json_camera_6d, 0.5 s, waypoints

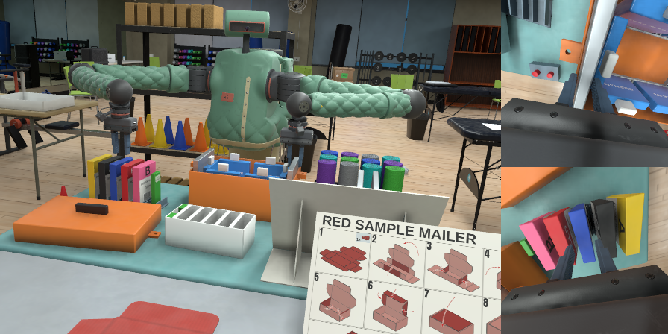R -460 -58 1572, -4 96 27, -95 -13 30, 36. L 160 -15 1588, -4 96 27, -97 -10 20, 27. Camera 586, 5 -96 -27
{"right": {"position": [-0.460, -0.058, 1.572], "rotation": [-0.322, 0.241, -0.915, -0.946, -0.128, 0.299], "gripper": 0.036}, "left": {"position": [0.160, -0.015, 1.588], "rotation": [-0.219, 0.259, -0.941, -0.975, -0.098, 0.200], "gripper": 0.027}}

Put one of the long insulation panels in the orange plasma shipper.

{"right": {"position": [-0.460, -0.058, 1.572], "rotation": [-0.322, 0.242, -0.915, -0.946, -0.127, 0.299], "gripper": 0.036}, "left": {"position": [0.170, -0.053, 1.568], "rotation": [-0.223, 0.255, -0.941, -0.974, -0.098, 0.204], "gripper": 0.027}}
